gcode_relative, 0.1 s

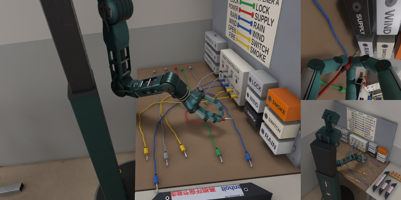R 372 -276 69, 62 -67 -40, -20 -64 75, 11, tips 0 -15 152, 9 5 150, -14 8 153. Base. Camera -55 -872 605, 21 83 -52, 94 -31 -11

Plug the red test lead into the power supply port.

G91 G1 X8.0 Y5.1 Z0.0 A-0.9 B1.2 C3.5 S0.0
